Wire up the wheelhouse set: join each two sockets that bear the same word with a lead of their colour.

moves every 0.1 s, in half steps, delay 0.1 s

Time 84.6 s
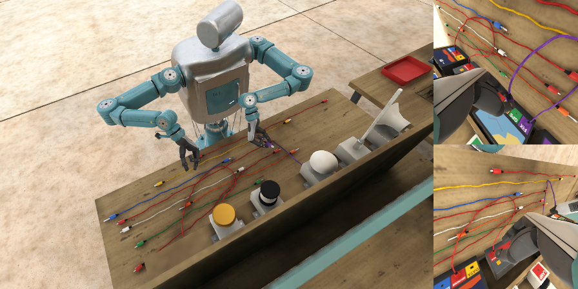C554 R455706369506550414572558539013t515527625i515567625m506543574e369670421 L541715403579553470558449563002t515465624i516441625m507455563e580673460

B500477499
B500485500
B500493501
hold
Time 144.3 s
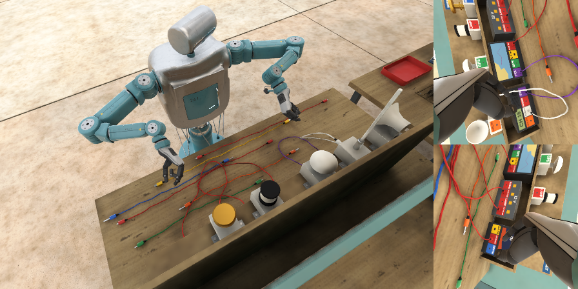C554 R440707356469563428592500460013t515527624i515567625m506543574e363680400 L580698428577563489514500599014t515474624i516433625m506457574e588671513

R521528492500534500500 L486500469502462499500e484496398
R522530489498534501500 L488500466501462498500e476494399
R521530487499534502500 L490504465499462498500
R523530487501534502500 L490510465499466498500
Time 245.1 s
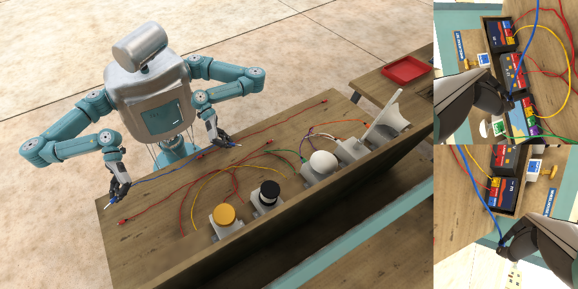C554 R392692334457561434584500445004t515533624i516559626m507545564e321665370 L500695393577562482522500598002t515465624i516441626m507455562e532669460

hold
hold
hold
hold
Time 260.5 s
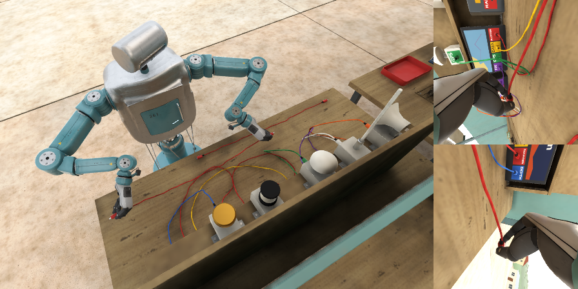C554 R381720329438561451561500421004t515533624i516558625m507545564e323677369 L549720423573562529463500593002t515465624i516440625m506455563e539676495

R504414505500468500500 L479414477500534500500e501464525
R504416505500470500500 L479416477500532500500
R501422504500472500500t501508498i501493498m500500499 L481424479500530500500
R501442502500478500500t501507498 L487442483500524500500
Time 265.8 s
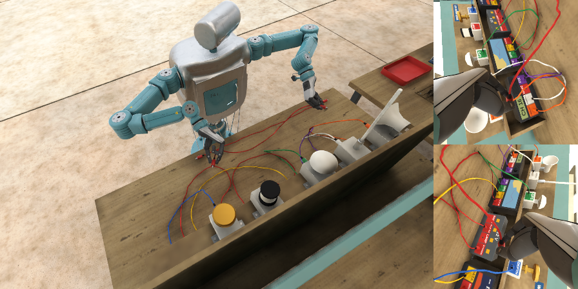C554 R488695374493563423600500492004t515533624i516558626m507545563e396668401 L607695440569562463547499588002t515465624i516440625m506455563e611669545

R556504535502468499500e524500489 L475502493501536502500t501487496i502514495
R553512532502468499500 L480508489501534502500
R549524525502470499500 L487514483501532502500
R542542508502472499500 L498526471500530500500
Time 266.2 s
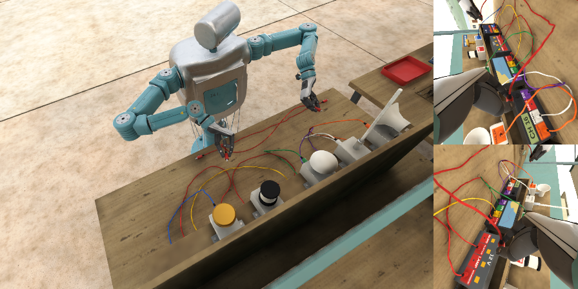C554 R500698381511564424599501515004t515533624i516558626m507545563e401669399 L602697437557563448568500574002t515465624i516440625m506455563e610669548

R537560491502474499500 L506536463500528500500
R533574478502476499500t501508498 L515546458500526500500
R533580469502476499500t501507498 L520550454500526500500
R533582463500478500500t501508497i501491497 L523552451500524500500
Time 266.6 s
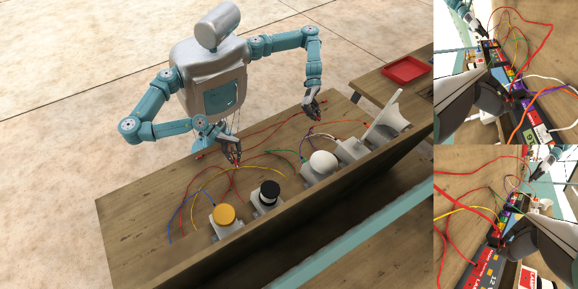C554 R508712377524565428595500533004t515533624i516558626m507545563e403676398 L604706428545564438581500559002t515465624i516440625m506455563e612671541

R533578457500480500500t502510497i502490497 L525554451500522500500
R532570455502482499500t502512497i502488496e530510489 L530560454502520499500
R531558451502486499500t502513496i502487495e538498487 L537562456500516500500
R531544449500490500500t501515496i502486495 L543564456500512500500t502485495
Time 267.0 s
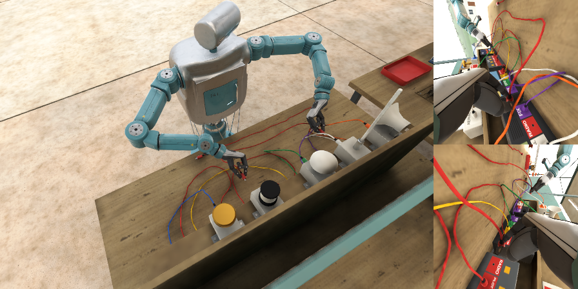C554 R516727368533566433590500545003t516533624i516558625m507545563e409679396 L611718418536564432588500547002t515465624i516440625m506455563e614676530

R528534448500492500500t502515495i503485494m500500499 L548566459500508500500
R527528450t501513496i502488496 L549564462500506500500e495536447
R524520453500498500500t501508498i501492498 L549558467
R517514466t501506498i500494498 L539540476
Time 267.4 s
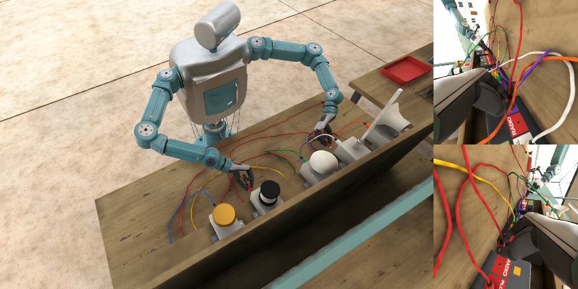C554 R522734357536566434588500548003t515533624i516558626m507545563e419676393 L621731409532564431590501543002t515465624i516440625m506455563e613684519

R512506476m500500501 L525526486
L513512494
R501502498
hold
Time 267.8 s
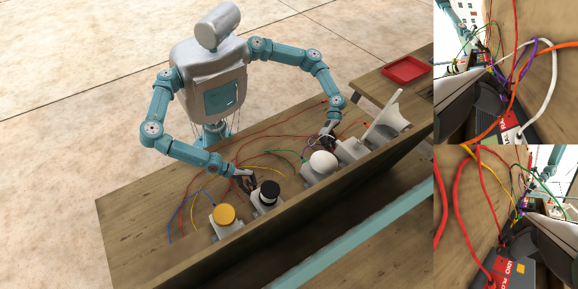C554 R523735354536566434588500548004t516533624i516558626m507545563e423673393 L624735407532564430590501543002t515465624i516440625m506455563e612687515

hold
R503500495 L505498494499500498500
R507500488 L508500485
R513500475498500499500 L513500473498498499500
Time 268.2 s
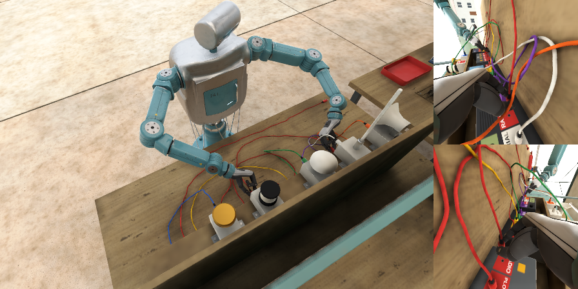C554 R524735353536566434588500548004t516533624i516558626m507545563e424672392 L625735406533564430590500543002t515465624i516440625m506455563e612687514

R516500464e525510499 L516500464498496499500
R516500464498500499500 L518500463498496499500
R512502469t500508498i501492498 L516498468498498499500
R512502476t500507498i501493498 L513500475
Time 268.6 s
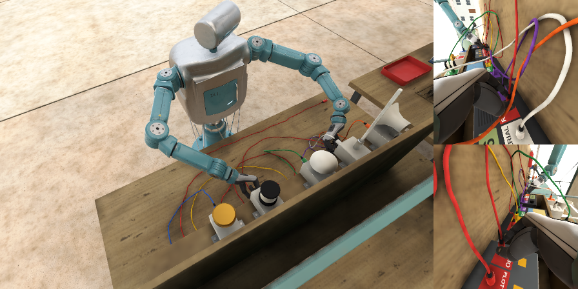C554 R527735346537565433588500548004t516533624i516559626m507545563e428677392 L629735399535562430590500545002t515465624i516440625m506455563e609689506

R511500480 L513498480
R506500486 L509500487
R502498487i501492497 L509500489
R503500489t500509498i501490497
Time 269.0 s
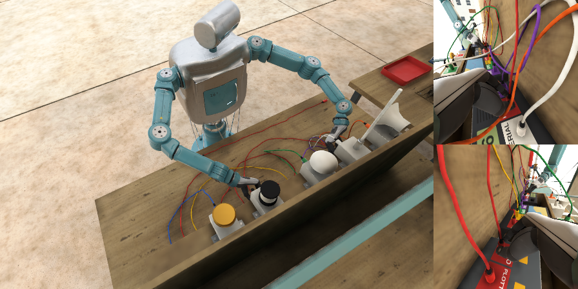C554 R528735344537565433587500548003t516533624i516558626m507545563e430680393 L630734397535562430590500544002t516465624i516440625m506455563e608689502

Rt500510497i502489496
Rt500512497i502488496m500500499
Rt500513496i502486495
Rt500515495i502485494 Lt501484495i503515495
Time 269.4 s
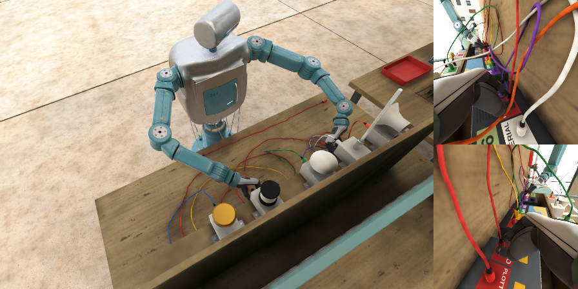C554 R528735343537565433587500548003t516533624i516558625m507545563e430681393 L630734397535562430590500544002t516465624i516440625m506455563e608689502

L510500491498500499500t501483494i503516494
L511500488498502499500
Li502517494
hold
hold
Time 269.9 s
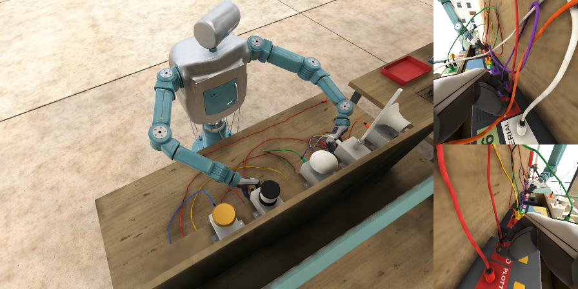C554 R528735343537565433587500548003t516534624i516558625m507545563e430681393 L630734396534562429590500543002t517464624i517440625m506455563e608690501

R503500491t501523491i505477490m500500501 L509500489t501475490i504525489
Rt502530486i506470484 Lt502470486i505530485
R504500486t502531486i506469484 L511500486499500498500
R503500482498498499500 L512500486499502498500
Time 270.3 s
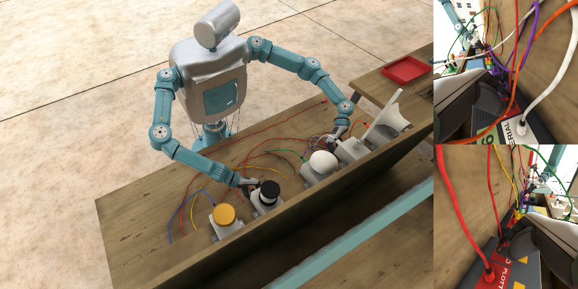C554 R529735343537565433587500548002t517535624i516558625m507545563e431681393 L630734396533562429591500543001t518463624i516440625m506455563e607690500

R504500480498496499500m500500499 L514500483
R506500477500496500500 L516500483498500501500
R507500475500496500500 L517500480498502501500
R507498473498496499500 L516504483t501470485i506531484
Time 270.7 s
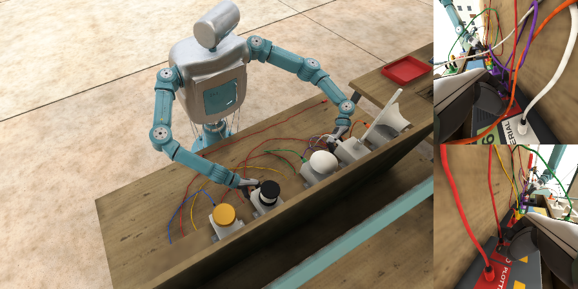C554 R529735342539565435586500552001t518535624i517558625m507545563e431685394 L631734395531562428592500540000t519463624i516440625m506455563e606690497

hold
hold
hold
R504502486498506501500t500515494i502483493 L509500489499494498500t500474488i506528487m500500501
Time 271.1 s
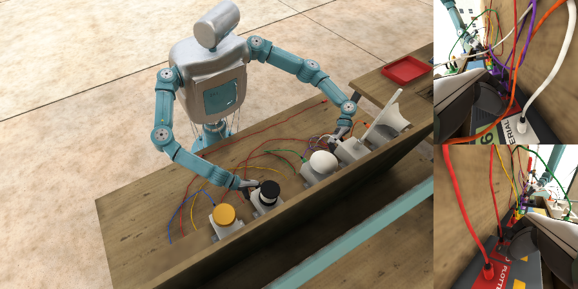C554 R529735342541565436585500553001t518535623i517558625m507545562e432686394 L631734395530562428592500539000t519462623i516440625m506455563e606690496

R504502493498508501500t499500500i500499500 L504502493499490498500t498488495i503516494m500500502
R505502494498508499500t500499500i500501500 L501502496498490499500t496504500i500500499m500501506
R503502497499508498500t500499500i500502500 L501502498498492501500t497510501i500494500m500501510
Rt500499500i500502500 L501500498t496510501i499493501
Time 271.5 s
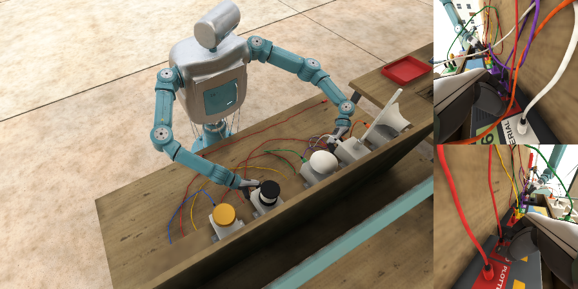C554 R530735341538564433587500549004t518533624i516560626m507545562e432683393 L631734395534562429590500543003t518465623i516439625m506456567e607690500

R499498502t500498500i500502500 L499500502500498500500t498509501i499494501m500500505
R497492509502500501500t499495500i500506500m500499504 L494494508t499503500i499498500m500500502
R492484517505500503500t498494501i499505500 L490486515i500501500
R484472530508500506500t498497501m500499509 L480474523t500498500m500500501e518476540
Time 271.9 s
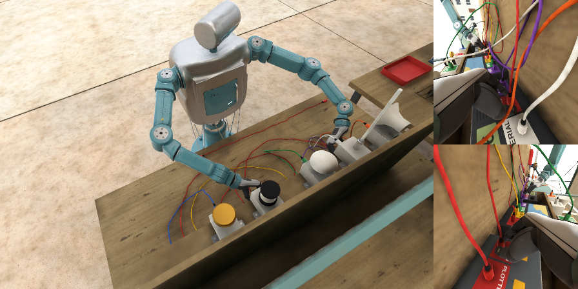C554 R529734342537565434588500548010t518529624i516564626m507544564e430680393 L630734396535562430589500545015t515474624i515432625m506457573e609689503

R473460543513502509500e472430496 L468464532
R464452555515506508500t499500500e463414501 L452456535500500500500
R460450562512506507500m499500502e459410508 L444452535
R457452567509508503500m499500502e452420514 L442452542500500500500
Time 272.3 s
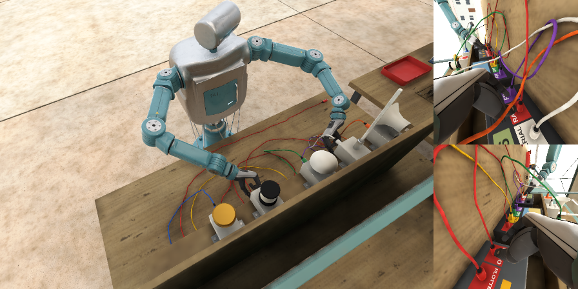C554 R523725352531572439589500546013t516527625i515566626m507543572e423663393 L622726402536562430589500545013t515472624i515434626m506457574e613681515

R456450569507508502500t499500500 L445450552500498500500
R456454569502508501500m500500502 L449452565501496502500
R457452567500510500500 L451452573501496502500
R457452565498510499500 L454454578
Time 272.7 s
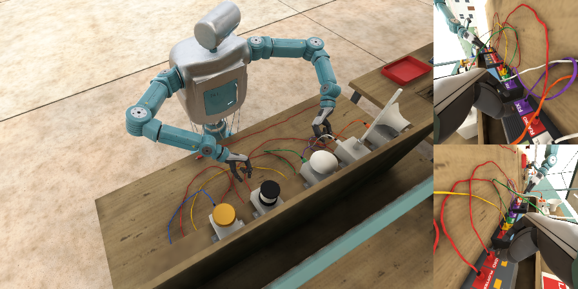C554 R513715366527574439591500541013t515527625i515567626m506543574e410656397 L611715414537561431588500547012t515472624i515434626m506457574e614673530

R456454561496508499500 L458454577500496500500
R451460552495510497500 L465458571500492500500
R445464539495512497500 L473462562501490502500
R434472517493514498500 L486470550501486502500
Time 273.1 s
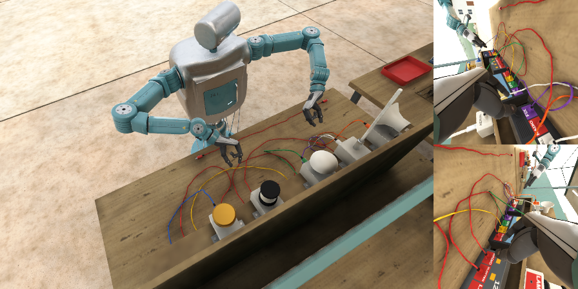C554 R503706378524572434594500534013t515527625i515566626m506543574e397657402 L603706430541561432586500551012t515472624i515434626m506457574e611670546

R424480496494516500500 L499478540500482500500
R417486479494518500500 L509484529500478500500
R412490470494520500500 L513488523502476499500
R408490465494520500500 L515488521501474502500
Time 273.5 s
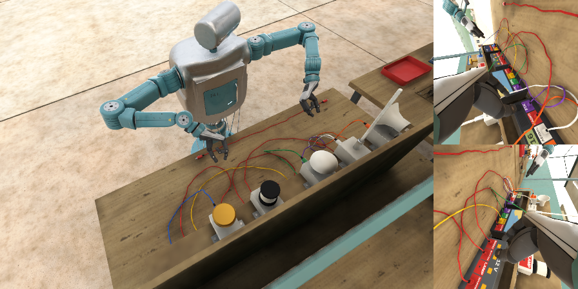C554 R486701377516568428598500522013t515527625i515566626m506543574e382661412 L603701439550561439578500563012t515472624i515434626m506457574e608669553

R408490465494520500500 L516488520501474502500
R411490466494520500500 L516490518500476500500
R418490468494518500500 L515490516500476500500
R436492475496514501500 L512492513500482500500
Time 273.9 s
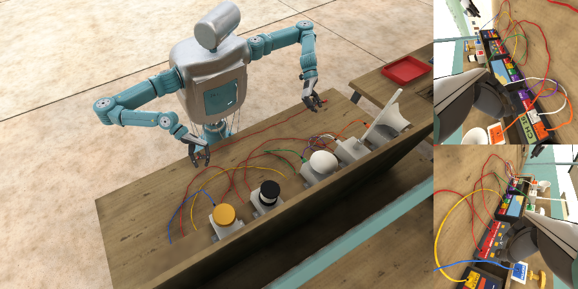C554 R466699369506564424600500508013t515527625i515566626m506543574e370668424 L607699443560562449565500576012t515472624i515434626m506457574e607669556

R459496483498510501500 L509496508500488500500
R481498493
L501500502
R500500500
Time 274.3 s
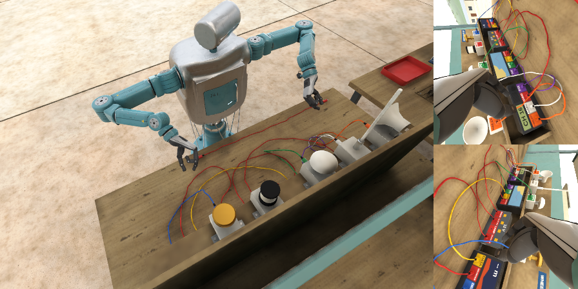C554 R458698366501563423600500502013t515527625i515566626m506543574e368670428 L608698445563562453559500581012t515472624i515434626m506457574e607669556

hold
hold
hold
B498502500
B493510500
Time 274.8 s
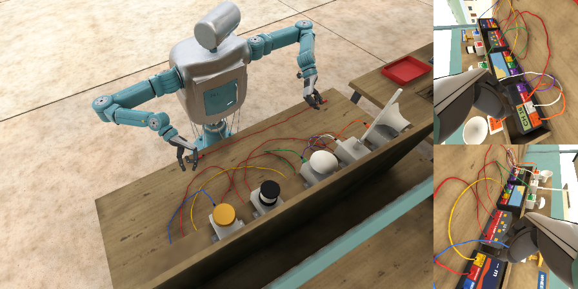C554 R458698366501563423600501502013t515527625i515566626m506543574e368670428 L608698445563562453559500581012t515472624i515434626m506457574e607669556

B485522500
B477534500
B472542500
B468548501
